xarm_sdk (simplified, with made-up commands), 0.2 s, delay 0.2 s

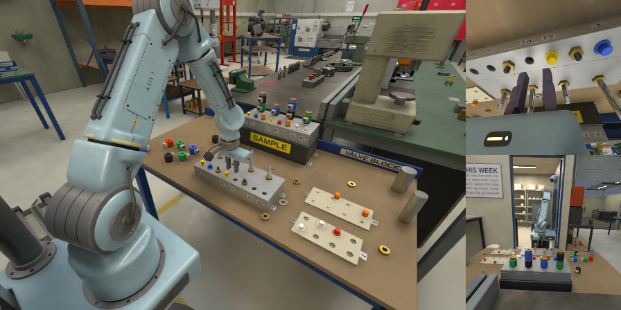R 497 45 105, 1 0 -100, -1 100 0, 24. Base. Camera -3 -343 572, 67 50 -55, 60 -80 0
arm.set_servo_cartesian([497.1, 45.2, 105.0, 179.9, 0.4, -179.3])
arm.set_gripper_position(289)
base.move(0.0, 0.0, 0.0)

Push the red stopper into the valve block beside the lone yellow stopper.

arm.set_servo_cartesian([503.6, -65.0, 103.3, 179.9, 0.3, -179.4])
base.move(0.0, 0.2, 0.0)
